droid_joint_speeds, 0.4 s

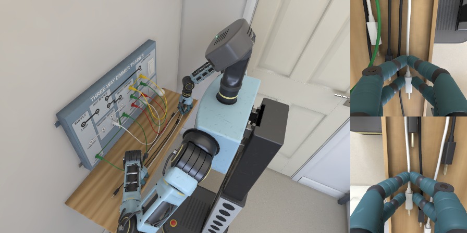R joints 63 81 -109 108 72 -48 31, 326 -375 20, -1 7 -100, 100 4 0, 0, tips 19 -4 132, 19 7 133, -19 13 131, -19 -11 131. L joints 21 49 -61 115 43 -79 57, 328 167 20, -1 -7 -100, -100 1 0, 0, tips 19 3 132, 19 -7 132, -19 -12 130, -19 11 130. Torso joints 797. Base. Camera 2 545 1016, 26 -62 -74, -90 -43 5

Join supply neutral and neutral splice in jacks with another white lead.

[0.03, 0.06, 0.04, 0.07, 0.02, -0.07, -0.01, 1.00, 0.000, 0.010, -0.008, 0.000, -0.018, -0.010, 0.000, -0.018, -0.008, 0.000, 0.017, -0.010, 0.02, 0.02, 0.03, 0.07, 0.04, -0.06, 0.02, 1.00, 0.000, 0.000, 0.000, 0.000, 0.000, 0.000, 0.000, 0.002, -0.001, 0.000, -0.003, -0.001, 0.000, 0.000, 0.000, 0.000]
